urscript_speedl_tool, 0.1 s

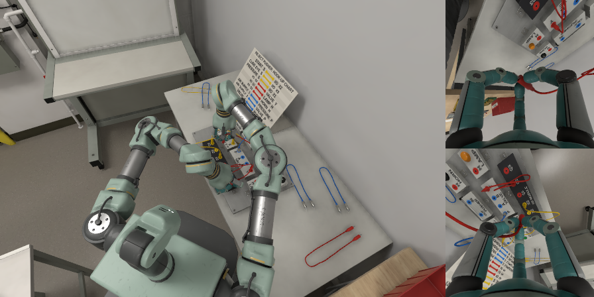R 8 791 610, 0 100 0, -83 0 56, 6, tips 0 -10 147, 10 6 147, -10 5 147. L 43 821 408, 48 87 11, -10 -7 99, 11, tips 0 16 132, 11 -6 131, -10 -6 131. Base. Camera 1044, 0 82 57, 100 0 0

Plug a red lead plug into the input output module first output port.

speedl(in_tool([-0.002, 0.005, 0.063, 0.00, 0.00, 0.00]), a=5) # right
rq_move(249) # right
set_thumb([0.000, 0.000, 0.000]) # right
set_index([0.000, 0.000, 0.000]) # right
set_middle([0.000, 0.000, 0.000]) # right
speedl(in_tool([0.019, -0.005, 0.028, 0.00, 0.00, 0.00]), a=5) # left
rq_move(255) # left
set_thumb([0.000, 0.000, 0.000]) # left
set_index([0.000, 0.000, 0.000]) # left
set_middle([0.000, 0.000, 0.000]) # left
set_base([0.000, 0.000, 0.00])
